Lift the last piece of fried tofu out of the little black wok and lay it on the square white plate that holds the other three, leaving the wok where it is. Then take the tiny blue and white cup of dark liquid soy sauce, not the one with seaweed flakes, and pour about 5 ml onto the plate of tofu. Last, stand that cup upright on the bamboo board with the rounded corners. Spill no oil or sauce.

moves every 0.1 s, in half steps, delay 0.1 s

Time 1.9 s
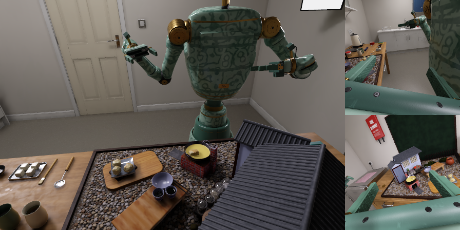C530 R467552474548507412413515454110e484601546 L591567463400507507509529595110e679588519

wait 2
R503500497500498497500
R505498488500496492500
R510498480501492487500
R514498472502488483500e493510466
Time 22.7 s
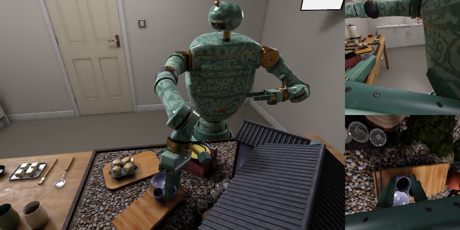C530 R494618340482593467455463419032e491563430 L591602463401507507509529595110e688616516

R500466503
R500470500
R501478501
R501486501
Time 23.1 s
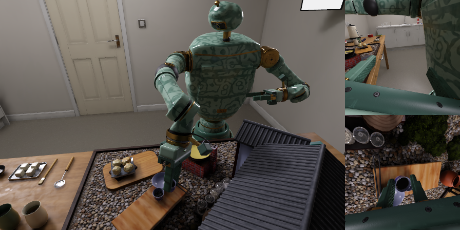C530 R495612340482593468455463419032e492560430 L591602463401507507509529595110e688616516

hold
hold
hold
R491498510500496500500
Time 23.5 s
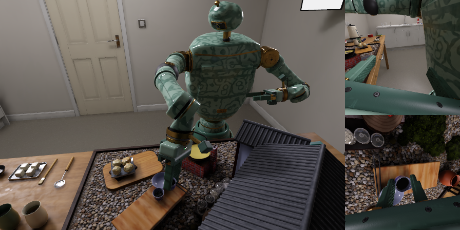C530 R494611340482593468455463419032e492559430 L591602463401507507509529595110e688616516

R480498519500492500500
R467498527500490500500
R460498532500490500500
R455498540500488500500
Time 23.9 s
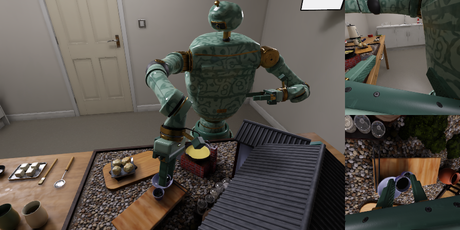C530 R488611345484593466461463416032e479557434 L591602463401507507509529595110e688616516

R448498548500484500500
R440496551500482500500
R436498555501480499500
R435500557501480499500
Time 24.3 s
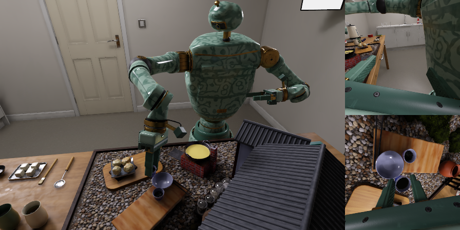C530 R478611354487593464470462412032e465555441 L591602463401507507509529595110e688616516

R433500558500482497500
R436502558500484492500
R442506555498488485500
R448510548496492480500
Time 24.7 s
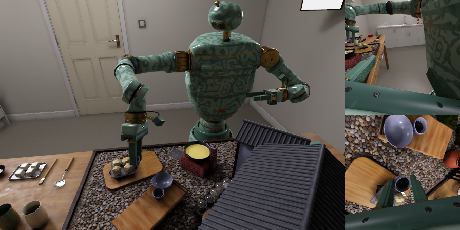C530 R463612368498593462480462409032e446558459 L591602463401507507509529595110e688616516

R457512542496494478500
R466510534498496479500
R473508527498498482500
R478506521498498485500
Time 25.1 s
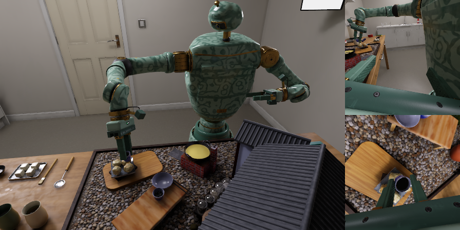C530 R456614374512591460478463410032e440561467 L591602463401507507509529595110e688616516

R484504515498498490500
R492502509500500494500
hold
R500498500500500500500
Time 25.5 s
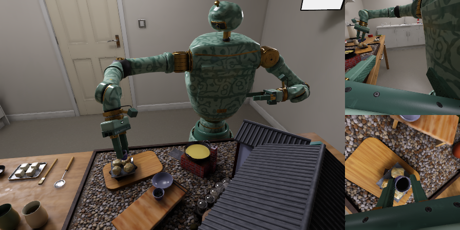C530 R453615377518590460476464410032e437563471 L591602463401507507509529595110e688616516

hold
hold
R500504503498500493500
R501510501496500480500
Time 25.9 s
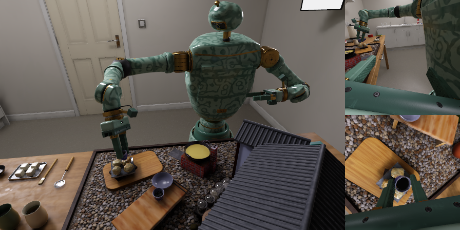C530 R453615377519589459476464410032e437563472 L592602463401507507509529595110e688616516

R501510501494500473500
R500504503496500472500
R499498501494500473500
R499496501495500476500
